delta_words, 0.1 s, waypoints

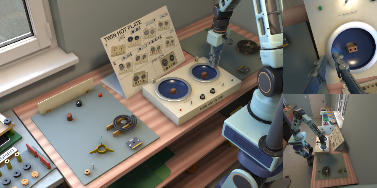R 347 990 1338, 0 100 1, -77 1 -64, 21. Base. Camera 1085, -1 67 75, 100 1 0

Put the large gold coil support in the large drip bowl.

R up 41 tipnear 1 cw 1 close 1 B500500500
